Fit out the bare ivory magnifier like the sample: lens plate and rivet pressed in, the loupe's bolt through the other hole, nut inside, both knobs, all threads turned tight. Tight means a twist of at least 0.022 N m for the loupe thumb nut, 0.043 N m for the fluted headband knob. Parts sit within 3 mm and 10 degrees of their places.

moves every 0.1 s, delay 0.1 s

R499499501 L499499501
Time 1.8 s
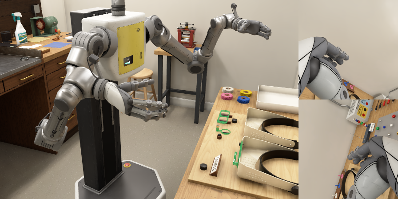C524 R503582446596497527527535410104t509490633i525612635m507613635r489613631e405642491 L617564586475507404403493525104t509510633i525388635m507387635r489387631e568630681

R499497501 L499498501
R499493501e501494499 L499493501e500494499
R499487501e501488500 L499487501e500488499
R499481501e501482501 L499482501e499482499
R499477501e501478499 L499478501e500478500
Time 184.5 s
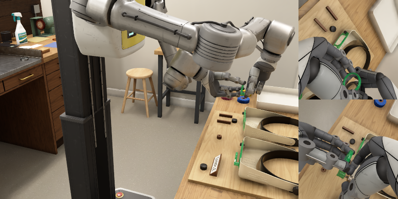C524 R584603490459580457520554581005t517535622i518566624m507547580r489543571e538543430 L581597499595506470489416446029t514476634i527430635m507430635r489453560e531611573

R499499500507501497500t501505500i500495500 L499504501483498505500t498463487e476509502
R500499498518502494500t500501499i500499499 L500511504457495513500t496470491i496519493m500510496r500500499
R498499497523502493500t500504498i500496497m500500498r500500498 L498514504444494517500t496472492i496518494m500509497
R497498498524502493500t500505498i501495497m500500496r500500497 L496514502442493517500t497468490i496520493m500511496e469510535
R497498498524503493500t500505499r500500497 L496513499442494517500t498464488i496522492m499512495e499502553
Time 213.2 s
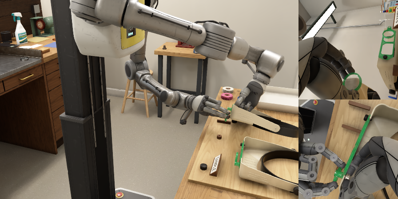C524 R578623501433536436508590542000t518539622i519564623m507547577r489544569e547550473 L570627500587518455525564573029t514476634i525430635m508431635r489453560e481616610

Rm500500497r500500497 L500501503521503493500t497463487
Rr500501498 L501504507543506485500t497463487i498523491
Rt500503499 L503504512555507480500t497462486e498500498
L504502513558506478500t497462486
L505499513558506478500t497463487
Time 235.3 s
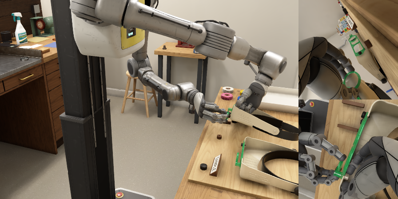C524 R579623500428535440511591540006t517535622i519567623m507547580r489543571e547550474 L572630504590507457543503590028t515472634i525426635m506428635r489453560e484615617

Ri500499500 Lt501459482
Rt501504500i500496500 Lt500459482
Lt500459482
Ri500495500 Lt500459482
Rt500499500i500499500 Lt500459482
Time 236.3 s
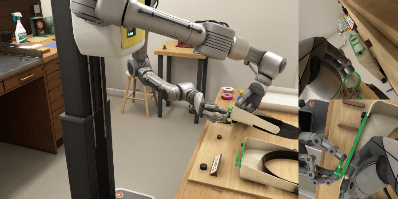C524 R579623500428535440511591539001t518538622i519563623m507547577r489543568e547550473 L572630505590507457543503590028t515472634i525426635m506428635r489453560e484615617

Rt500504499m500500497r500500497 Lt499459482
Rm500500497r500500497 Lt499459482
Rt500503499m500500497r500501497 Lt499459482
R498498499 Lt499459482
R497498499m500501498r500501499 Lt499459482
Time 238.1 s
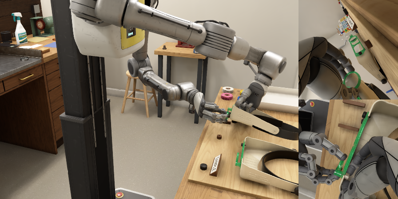C524 R578623500428535440511591539004t517537621i519566624m507548570r489546562e547550473 L571630505589508456544504590028t515472634i525426635m506428635r489453560e484615617

L496497494478499513500t497459482i497524491
L495497491468497516500t497459482e502503492
L495495490464497518500t497459482e505504489
Rt500501501i500498501m500499511r500497509 L497495493470497515500t497459482e506503489
Rt500503501i500497501 L498497496483498508500t496459482e504502492
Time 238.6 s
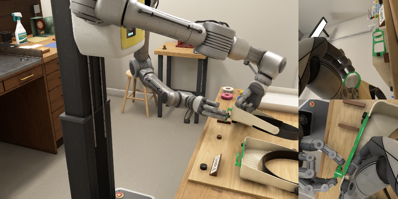C524 R578623500428535440511591539004t517536621i518566623m507548570r489546562e547550473 L570628501588510453535554577028t515472634i526427635m506429635r489453560e486615616

Ri500501501 Lt496459482e503501497
Rt501504501i500501500 L499499499499500500500t496459482
Rt501505500 Lt496459482
Rt500501500i500497499 Lt496459482i497523492
Rt500502498i501494497m500500498r500501499 Lt496459482
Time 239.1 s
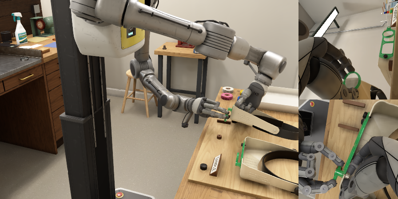C524 R579623500428535440511591539000t518541623i518567624m507547580r489543571e547549473 L570628501588510454531562572028t515473634i526427635m506429635r489453560e487616614

Rt500502498m500500496r500500497 Lt496458482
Rt500503499i500496499r500500497 Lt496459482
Ri500497500m500500497r500500497 Lt496459482
Rm500500497r500501498 Lt496459482
Rr500501498 Lt495459482
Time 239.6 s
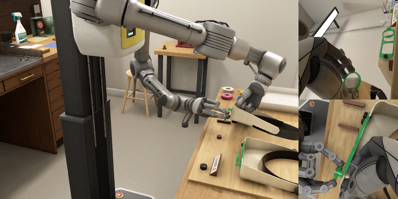C524 R578623500428535440511591539000t518540622i518565624m507547576r489544567e547550473 L570628501588510454531562572028t515472634i526427635m506429635r489453560e487616614

Lt495459482
L500500501507501497500t495459482
L501503505526503486500t495459482
L503505509545504477500t495459482
L505503513554505473500t495459482
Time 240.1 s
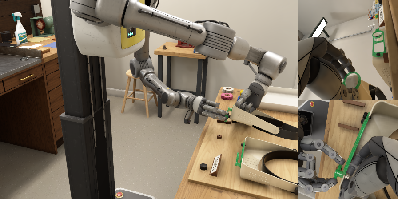C524 R578623500428535440511591539000t518540622i518565624m507547574r489544566e547549473 L570629502588509454540539583028t515473634i526427635m506429635r489453560e487615616

L506500514555505472500t495459482
L506497513555505473500t495459482
L507494511556505473500t495459482e535501498
L506490510556505473500t495459482e543502490
L505487508556505473500t494459482e548503480
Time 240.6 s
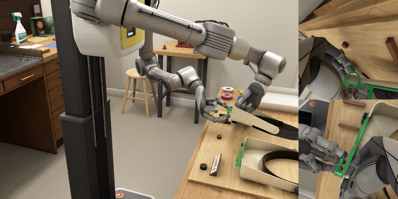C524 R578623500428535440511591539000t518540622i518565624m507547574r489544566e547550473 L574628509589510455540435565028t515472634i526427635m506429635r489453560e494614620

L504485505555504473500t494459482e549504470
L502484502555504473500t494459482e546504461
L500484498555504473500t494459482e543502455
Rt500502499i500498499 L499484495556504473500t494459482e541499454
Rt500501500i500499500 L497485492556504473500t494459482e533497455
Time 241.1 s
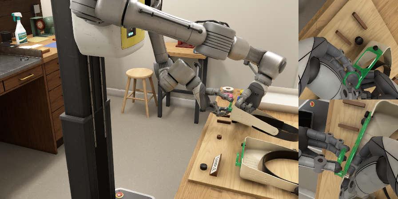C524 R578623500428535440511591539000t518540622i518565624m507547574r489544566e547549473 L576620512590508457497404474028t515472634i526427635m506429635r489453560e517615605

Rt500499500i500501500 L496487491550504475500t494459482e510501462
L496492492533502484500t494459482e495504475
Rt500498500i500501500 L497499496509500496500t494459482e488505490
Ri500501500 L500505502478498510500t494459482i496523491e480505508
Rt499497500i499503500 L502510506456496521500t494459482e470506523
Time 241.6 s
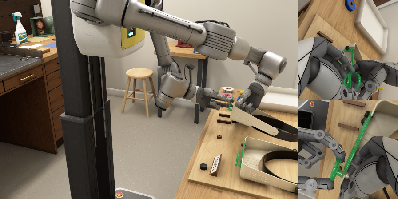C524 R578623500428535440511591540002t518539622i518567625m507547574r489544566e547549473 L575617509590508457473434430028t515472634i526427635m506429635r489453560e521616591

Rt499496500 L501513507446495526500t494459482e465504531
L499514504444495527500t494459482m501520491e463502535
Ri500499499 L497515501443495527500t494458482
Ri500498500 L496514497444496527500t494458482i498523492m500519491
L494513494444496528500t494458482m498518492
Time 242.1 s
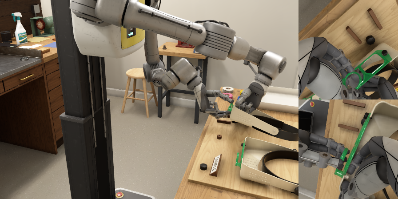C524 R578623500428535440511591539006t517536622i518569624m507547574r489544566e547550473 L576624511590509458517403515029t515473634i525427635m509429635r489453560e503617606

L493511491444496528500t494458482
L492509489444496528500t494458482
L491506488443496527500t494458482
L491503487443495527500t494458482
L492500486443495528500t494458482
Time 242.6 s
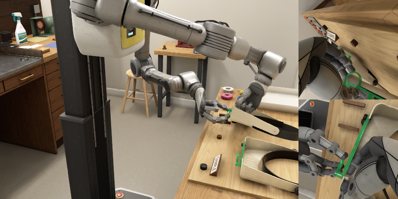C524 R578623500428535440511591539006t517535622i518567625m507547574r489544566e547549473 L572629506589510455546476585028t515473634i527427635m508429635r489453560e488614618

Rt500501500 L493496486444495527500t494458482
Rt500502500i500496499m500500506r500499506 L494494489450496524500t494458482e516502495
Rt501505500i501493499 L496495493467498516500t494458482e516502495
L498497497484499508500t494458482e510501497
Rt501505500i500499499 Lt494458482
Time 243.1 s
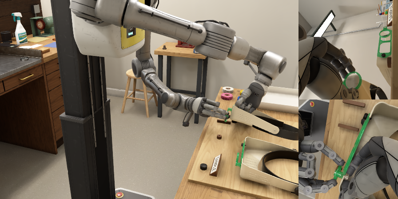C524 R579623500428535440511591540001t518538622i519564624m507547579r489543571e547549473 L570628501588509454532560573028t515473634i527427635m508429635r489453560e489615616

Rt500502499i501497498r500500499 Lt494458482
Rt500504498i501494497m500500497r500500497 Lt494458482
Rr500500497 Lt494458482
Rm500500496r500500497 Lt494458482
Rt500504499m500500497r500500497 Lt494458482
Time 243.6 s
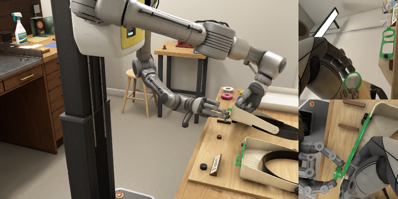C524 R578623500428535440511591539000t518538622i519563624m507547577r489543569e547549473 L570628501588509454532562572029t515473634i527427635m508429635r489453560e490615616

Rm500500497r500500497 L499499498t494458482
Rm500500497r500500497 Lt494458482
Lt494458482
Rt500505498m500500497r500501498 Lt494458482
Lt494458482
Lt494458482
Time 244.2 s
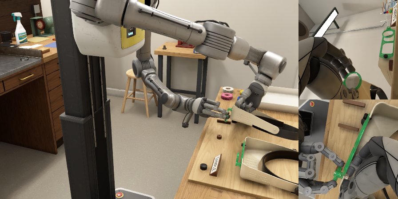C524 R578623500428535440511591539000t518538622i519563624m507547572r489544564e547549473 L570628500588509454532562572029t515473634i527427635m508429635r489453560e490615616

Rm500501499r500501499 L500501502516502493500t494458482
L501503507538505485500t494458482
L503502512552507478500t495458482
L504501514555506475500t495458482
L506499513555505473500t495458482
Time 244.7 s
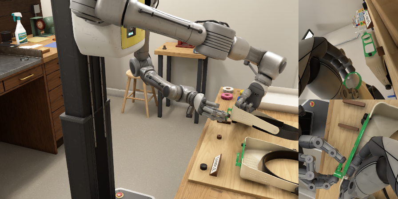C524 R578623500428535440511591539001t518538622i519563624m507548570r489545562e547549473 L571629503588513454544519588028t515473634i527428635m508429635r489453560e486614618

L506496511556505473500t495458482e516505488
L506493510556505473500t495458482e526507483
L505490508556504473500t495458482e535507478
L504488506555504473500t495458482e541506472
L502486504555504473500t495458482e543505467
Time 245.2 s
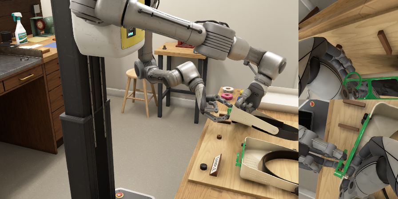C524 R578623500428535440511591539000t518539622i519563624m507548570r489545562e547550473 L574627510590512458534421550028t515473634i527428635m508429635r489453560e495616612

L501485500556504473500t495458482e542503462
Rt500503499i501495498 L500485497556504473500t495458482e541500460
Rt500501500i500498499 L498486494556504473500t495458482e540497462
Rt500499500i500499500 L496487491556504473500t495458482e535496465
Ri500500499 L497490492543503479500t495458482e519497474
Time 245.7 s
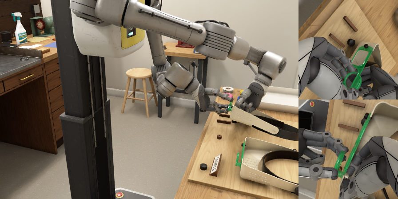C524 R578623500428535440511591539000t518540621i518564624m507548570r489545562e547550473 L575619511592507460488411457028t515473634i527428635m508429635r489453560e515617596

Rt500499500i500500499 L498495494523502488500t495458482e503500486
Rt500499500i500501500 L499502500493499503500t495458482e487504500
Rt500498500i500501500 L500507505466497517500t495458482
Ri500501500 L501511506450496525500t495458482
Rt500498500 L500513505445495527500t495458482
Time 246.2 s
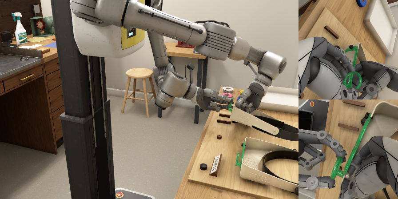C524 R578623500428535440511591539003t518538621i518567624m507548570r489545562e547549473 L575618510592506460480421442028t515473634i527427635m508429635r489453560e514618592

L498514502444495527500t495458482e463501531
L497514499445495527500t495458482e468497535
Ri500499499 L495512496445495527500t495458482e472494536
L494511493444496527500t495458482e471493532
Ri500499499 L493510491444496527500t495458482e470493526
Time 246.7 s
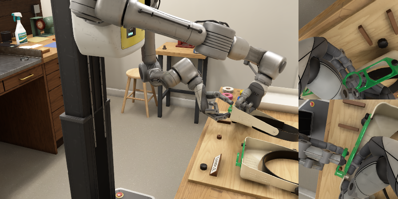C524 R578623500428535440511591539005t517536621i518568624m507548570r489545562e547549473 L575626510591512461527410535028t515473634i527427635m508429635r489453560e497617608

Ri500499500 L492507489444496527500t495458482e475493520
L492504487444496527500t495458482e486494515
L492501486444496527500t495458482
L493498487444495527500t495458482
Rt500499501i500499500m500499506r500499505 L494495488445495527500t495458482
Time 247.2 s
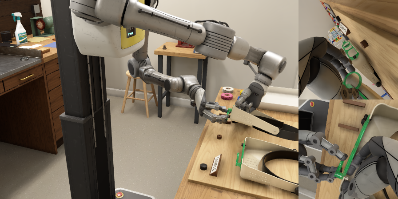C524 R578623500428535440511591539005t517536621i518566623m507548570r489545562e547549473 L571629504588514455546499589028t515473634i527427635m508429635r489453560e485614617

Rt500502501i500496500m499499510r500498509 L496495492458497520500t495458482
Rt501503501 L498497495476498511500t495458482i496523491
Rt501505500i501495500 L498498497491499504500t495458482
Rt500501499i500499499 Lt495458482
Rt500503499i501496498m500501500r500500499 Lt496458482
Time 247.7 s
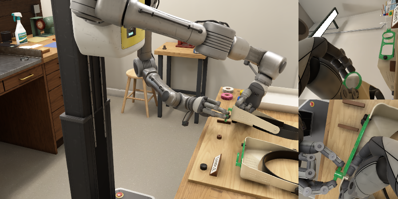C524 R579623500428535440511591539002t517537623i519564624m506546579r489543571e547549473 L570627501587512452531563571028t515473634i527428635m508429635r489453560e491615617

Rm500500497r500500497 Lt496458482
Ri500497499r500500497 Lt496458482
Rm500500497r500500497 Lt496458482
Rm500500497r500501497 L500500500505501497500t496458482
Rm500501498 L501503504523502488500t496458482
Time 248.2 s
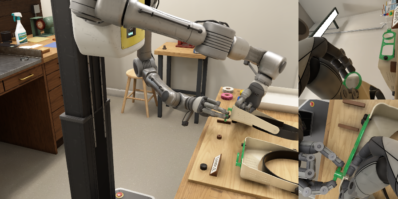C524 R579623500428535440511591539001t517537622i519563624m507547576r489543568e547549473 L570627501587512452531563572028t515473634i527428635m508429635r489453560e491615617

L503504508542503478500t496458482
L504503511552504473500t496458482
L505501513555505472500t496458482e492503491
L506497513556505473500t496458482e503505488
L507494512556505473500t496458482e516506485
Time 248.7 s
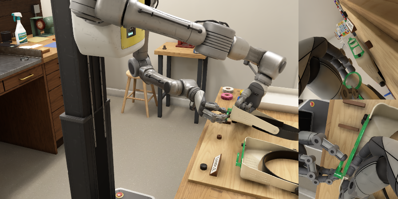C524 R578623500428535440511591539002t518538623i519563624m507547574r489544566e547550473 L572629505588512455546489588028t515473634i527428635m508429635r489453560e485615617

L506491510555504473500t496458482e527506481
L505489508555504473500t496458482e534506476
Ri501496499 L503487505555504473500t496458482e539506471
Rt500502499 L502485502556504473500t496458482e541505466
Rm500500499 L501485499556504473500t496458482e541503463
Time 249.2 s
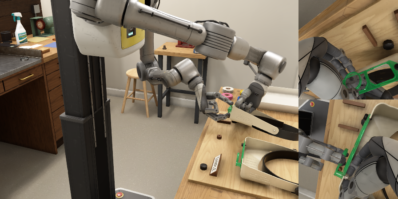C524 R578623500428535440511591539001t518539622i519564624m507548574r489544566e547550473 L575625511590510458523406526028t515473634i527428635m508429635r489453560e498617608

Ri500497499 L499485496555504473500t496458482
Rt500500501i500499499m500500501 L497486493555504472500t496458482
Ri500500499m500500501 L496488491551504474500t496458482
Rt500499500i500501500 L497492493535502483500t496458482
Rt500498499 L499497496513500494500t496458482
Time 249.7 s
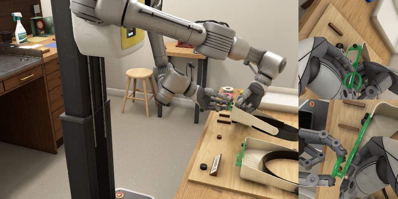C524 R579623500428535440511591539001t518539623i519565624m507548574r489544566e547549473 L575617509591506459476426437028t515473634i527428635m508429635r489453560e518617592

Ri500501500 L500504501482498509500t496458482
Rt500497500i500502500 L501509505458497521500t496458482
L500512506446496526500t496458482
Ri500501499 L499513504445495527500t496458482e462502532
Rt500498500 L498514501444495527500t497458482e461500532
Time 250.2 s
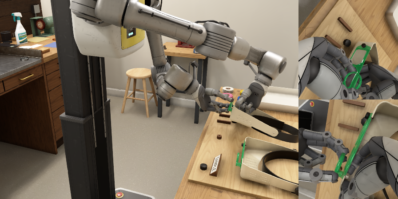C524 R578623500428535440511591539005t517536622i519568625m507548574r489544566e547549473 L576620510591508459493406466028t515473634i527428635m508429635r489453560e511618597

Rt500498501 L496514497444495527500t497458482e462497533
L494513494444496527500t497458482e464495531
Ri500499500 L493511492444496527500t497458482e466494526
L493508490444496527500t497458482e471494521
L492506488444496527500t497458482e481494516
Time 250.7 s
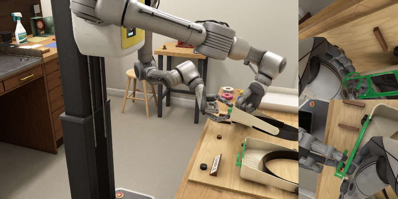C524 R579623500428535440511591539008t517534623i518568624m507548574r489544566e547550473 L574627509590512458537428559028t515473634i527428635m508429635r489453560e491616612

L492503487444496527500t497458482e493495514
L493500487444496527500t497458482
Rt500501500i500500501 L494496487444495528500t497458482
Rt501503499i500498500m500499506r500499506 L495495489449495525500t497458482
Rt501506500i500495500 L496496493465497516500t497458482
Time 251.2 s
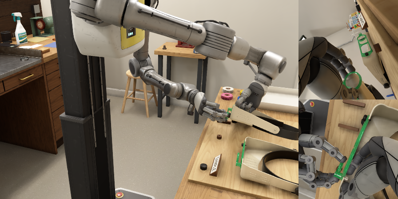C524 R579623500428535440511591539007t517534623i519567624m507548574r489544566e547550473 L571628502588513454541531586028t515473634i527428635m508429635r489453560e487614618

Ri501494500m500500504 L497498496483499508500t497458482
Rt500502500r500500501 Lt497458482i495523491
Rt500502499i500498499 L499499499499500500500t497458482
Rt500505498i500496497m500500499r500500498 Lt497458482
Rt501507498i501495497m500500496r500500497 Lt497458482
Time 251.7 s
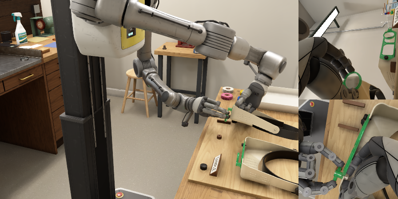C524 R579623500428535440511591539001t518538623i519564625m507547580r489543572e547549473 L570627501587511452531563571029t515473634i525427635m508429635r489453560e491615617

Rr500500497 Lt497458482
Rt500504499i500496499m500500497r500500497 Lt497458482
Rt500503499i500497499m500500497r500500497 Lt497458482
Rr500501497 L500501502514502494500t497458482
L502503506535504483500t497458482
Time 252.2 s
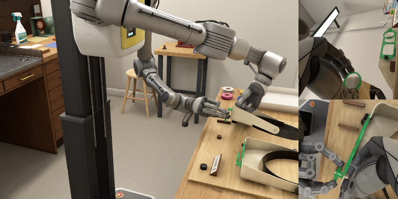C524 R579623500428535440511591539000t518539622i519563624m507547575r489543567e547550473 L570627501587511452531563571029t515473634i524427635m508429635r489453560e491615617

L503504510551506476500t497458482
L504502512556506473500t497458482
L505499513556505473500t497458482e496504487
L506496512555505473500t496458482i498523492e508506483
L506493510555504473500t496458482e521506481
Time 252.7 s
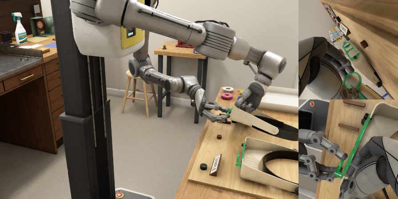C524 R578623500428535440511591539000t518538622i519563624m507547574r489544565e547550473 L572629506588514455547477585029t515473634i524427635m508429635r489453560e486615616

L506490509555504473500t496458482e531507478
L504488507556504473500t496458482e537507472
L503486504556504473500t496458482e540506468
L501484500556504473500t496458482e541503464
Rt500502500 L500484497555504473500t496458482e541501464
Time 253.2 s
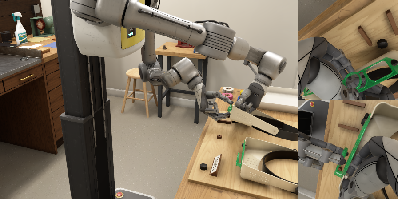C524 R578623500428535440511591539000t518540622i518564624m507547574r489544565e547550473 L575624511591511460519403516029t515473634i525427635m508429635r489453560e500618606

Rt500501500i500498499 L498485494556505472500t496458482e540498465
Rt500499500i500500501 L497487491555505473500t496458482
Ri500501500 L497490492544503478500t496458482
Rt500499500 L497494494525501487500t496458482
Rt500499500i500501499 L499500499497499501500t496458482
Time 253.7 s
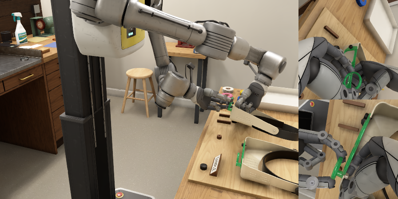C524 R579623500428535440511591539001t518539622i518566625m507547574r489544565e547549473 L575617509591505460474432432029t515473634i525427635m508429635r489453560e519616590

Rt500498500i500501500 L500506504468497516500t496458482
Rt500497500i500502500 L500511506450496525500t496458482
L500513505445495527500t496458482
Rt500497500i500501499 L499514503445495527500t496458482
L497514499444495528500t495458482e462499533
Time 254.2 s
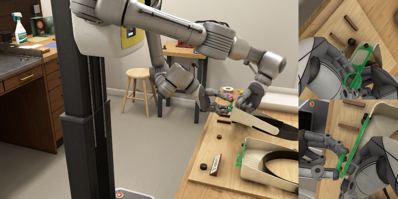C524 R578623500428535440511591539005t517537622i518568625m507547574r489544565e547549473 L576621511592508461498403475029t515473634i525427635m508429635r489453560e509618598

L495513496444495528500t495458482e460497531
L494511493444495527500t495458482e463495529
L493509491444496527500t495458482e468493525
L492507489443496527500t495458482
Ri500499501 L492504488444495527500t495458482
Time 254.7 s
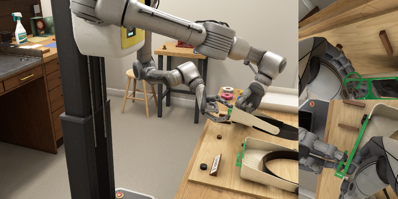C524 R579623500428535440511591539007t517535622i518569624m507547574r489544565e547549473 L574628508590514458541436566029t515473634i525427635m508429635r489453560e489616612

L492501487444495527500t495458482
Rt500501501 L493497486444495527500t495458482
Rt500499501i500498500m500500503r500499503 L494495488444495527500t495458482
Rt500503500i500495499m500500507r500499506 L496495492456496521500t495458482
Rt501506500i501494499 L498497496474498512500t495458482
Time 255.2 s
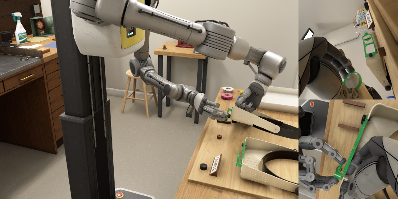C524 R579623500428535440511591539006t517535623i518567625m507547574r489544566e547549473 L570628501587514453539541583029t515473634i525427635m508429635r489453560e488614618

Ri501494500 L498498497489500504500t495458482e513500500
Rt500501500i500499500 L499499498497500501500t495458482
Rt500503498i500496497m500501499 L499499499t495458482
Rt500505497i501494496m500500497r500500497 Lt495458482
Rt500505498m500500496 Lt495458482
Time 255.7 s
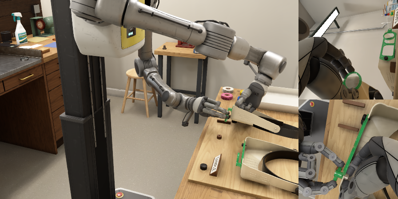C524 R579623500428535440511591539001t518538623i519564624m507547580r489543571e547549473 L570627500587512451531564571029t515473634i525427635m508429635r489453560e492614618

Rt500504499i501496499r500500497 Lt495458482
Rt500503499i500497499m500500497r500500497 L500500500505501497500t495458482
Rm500500497r500501497 L501502504524503489500t495458482
L502503508544505480500t495458482
L503503511554505475500t495458482
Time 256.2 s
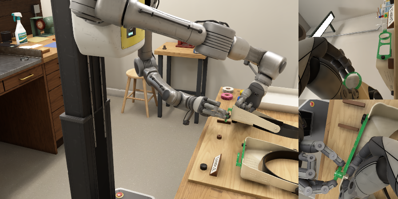C524 R579623500428535440511591539001t518538622i519563624m507547574r489544566e547549473 L570628501586513451536551578029t515473634i525427635m508429635r489453560e491614619

L505501513556505473500t495458482e488505486
L506498513556505473500t495458482e502506483
L507495512556505473500t494458482e515507481
L506491510555504473500t494458482e526507478
Rt500502500 L505489508555504473500t494458482e534507474
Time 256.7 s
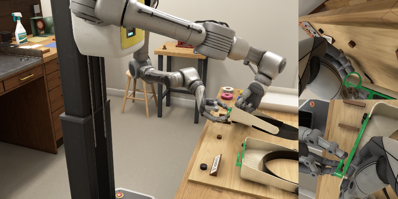C524 R578623500428535440511591540000t518539622i519564624m507547573r489544565e547550473 L573628508589515457544447573029t515473634i525427635m508429635r489453560e487616613

Ri501496498 L503487505555504473500t494458482e538506470
L502485502556504473500t494458482e540504466
L501485499556504472500t494458482e541502464
Ri500497499 L499485496556504472500t494458482e541499465
Rt500501500i500499500 L497486493556504472500t494458482e540497467
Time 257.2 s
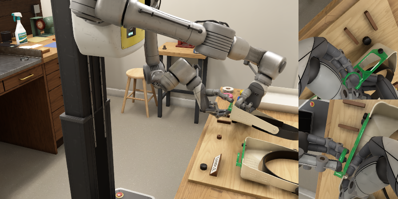C524 R578623500428535440511591539000t518539622i519564624m507547573r489544565e547550473 L576622511592509462504401487029t515473634i525427635m508429635r489453560e505618599

Rt500499500i500501500 L497488492552504475500t494458482
L497492493535503483500t494458482
Rt500498500 L498497497512501494500t494458482
Rt500498500i500501500 L500504502482498509500t494458482
Rt500497500i500502500 L501509506458496521500t494458482
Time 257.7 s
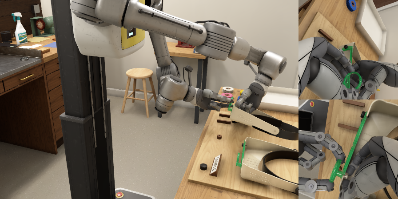C524 R579623500428535440511591539002t518538622i519566624m507547573r489544565e547549473 L575617509592504461472436428029t515473634i525427635m508429635r489453560e519617589

L500512506447495526500t494458482
L499513504445495527500t494458482
Rt500497500 L498513500444495527500t494458482e462500531
L497513498444495527500t494458482e461498531
Rt500498501 L495512495444495527500t494458482e463495530
